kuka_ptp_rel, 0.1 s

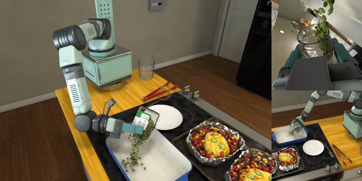R joints 47 78 15 80 90 71 -23, 590 -208 125, 78 63 -5, -48 54 -70, 84. Camera 990 -536 611, -68 52 -52, 62 78 -2

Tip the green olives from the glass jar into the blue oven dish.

PTP_REL {A1 0.08, A2 0.40, A3 0.13, A4 -0.65, A5 -0.27, A6 1.02, A7 4.22}
GRIP(73.4)
